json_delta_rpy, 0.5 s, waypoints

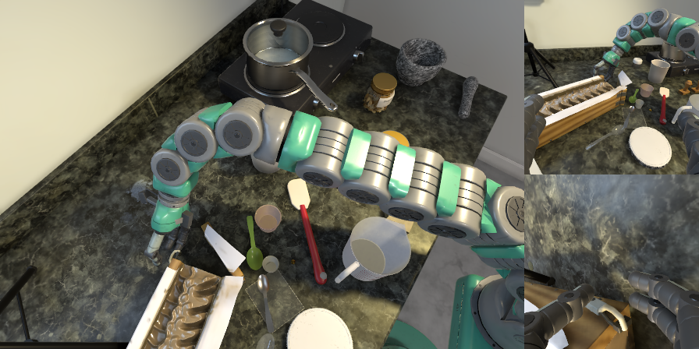R 817 -33 44, 5 57 -82, -7 -82 -57, 33, tips 0 -26 145, 12 25 147, -12 25 147. L 421 205 288, 74 -58 -34, -60 -80 4, 126, tips 0 75 145, 12 -74 147, -12 -74 147. Camera 543 45 738, 19 -43 -88, -92 -38 -2

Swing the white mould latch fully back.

{"right": {"position": {"x": -11.2, "y": 11.6, "z": 10.5}, "rotation": {"roll": -0.1, "pitch": -0.1, "yaw": 0.5}, "grip": 0.27, "thumb": {"thumb_x": 0.0, "thumb_y": -0.7, "thumb_z": 0.6}, "index": {"index_x": 0.0, "index_y": 0.3, "index_z": 0.0}, "middle": {"middle_x": 0.0, "middle_y": 0.3, "middle_z": 0.0}}, "left": {"position": {"x": -0.1, "y": 0.0, "z": 0.1}}}
